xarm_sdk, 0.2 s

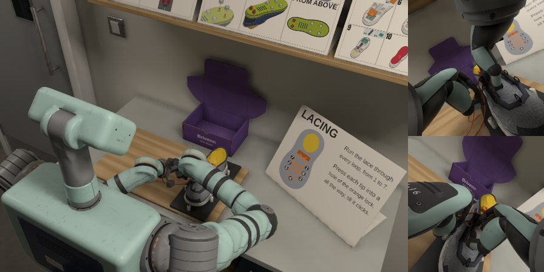R 492 18 95, 0 19 -98, 100 -6 -1, 5, tips 15 26 90, 15 52 92, 5 37 63. L 496 51 91, 35 -34 -88, -93 3 -38, 0, tips 15 -33 90, 16 -44 92, 6 -38 53. Base. Camera -366 -492 1150, 66 37 -65, 49 -87 0
right.set_servo_cartesian([491.6, 17.7, 95.3, -179.4, -11.1, 86.2])
right.set_gripper_position(58)
right.move_thumb(14.7, 26.4, 90.3)
right.move_index(14.8, 52.5, 91.8)
right.move_middle(5.3, 36.6, 62.8)
left.set_servo_cartesian([496.2, 51.0, 90.9, -156.7, -17.7, -99.2])
left.set_gripper_position(0)
left.move_thumb(15.2, -33.4, 90.2)
left.move_index(15.8, -44.3, 91.7)
left.move_middle(5.7, -37.5, 53.0)
base.move(0.0, 0.0, 0.0)

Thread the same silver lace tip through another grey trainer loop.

right.set_servo_cartesian([492.4, 17.8, 93.7, -179.2, -11.1, 86.1])
right.set_gripper_position(71)
right.move_thumb(14.8, 26.3, 89.9)
right.move_index(13.9, 55.9, 92.8)
right.move_middle(5.4, 36.6, 63.1)
left.set_servo_cartesian([496.6, 46.2, 91.3, -156.8, -17.7, -99.0])
left.move_thumb(15.2, -42.4, 85.7)
left.move_index(18.8, -33.3, 82.7)
left.move_middle(5.7, -37.6, 52.9)
base.move(0.0, -0.1, 0.0)
